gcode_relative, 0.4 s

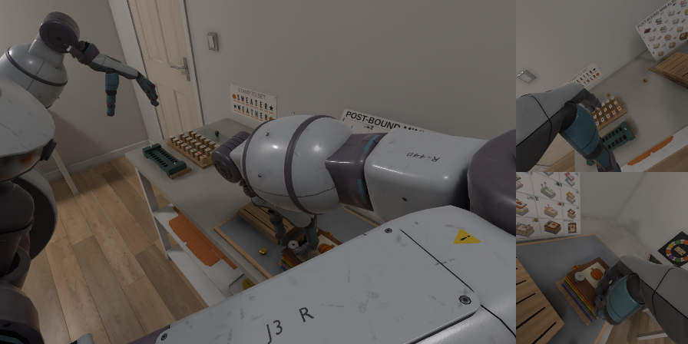R 598 -105 876, 1 -2 -100, 39 -92 2, 17, tips 21 39 153, 35 77 154, 8 77 154. L 490 526 1083, 0 0 -100, -100 0 0, 119, tips 21 14 152, 30 -130 154, 6 -130 154. Base. Camera 279 -374 1353, 53 65 -55, 76 -65 -3

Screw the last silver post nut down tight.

T1 G91 G1 X-0.6 Y-2.2 Z4.6 A0.4 B-0.1 C44.9 S31.1
T1 M100 (thumb) -0.1 -9.2 -0.3
T1 M100 (index) -0.9 8.7 0.9
T1 M100 (middle) 0.0 9.7 -0.6
